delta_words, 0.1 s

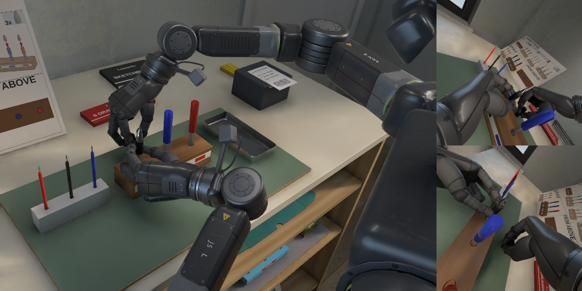R -114 524 686, 1 100 0, -79 1 -61, 3, tips 15 36 124, 23 50 124, 6 59 126, -10 43 56, -22 41 51. L -88 485 605, -48 21 85, 87 0 49, 9, tips 15 -35 124, 24 -58 125, 6 -58 125, -10 -42 56, -22 -41 51. Base. Camera 1376, 7 60 80, 99 -12 0

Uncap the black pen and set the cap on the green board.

R down 15 tipaway 0 close 3t498510496i500500500m500488494r500500500l500500500 L right 0 close 9t501484494i498509497m500508497r500500501l501501501 B500500500
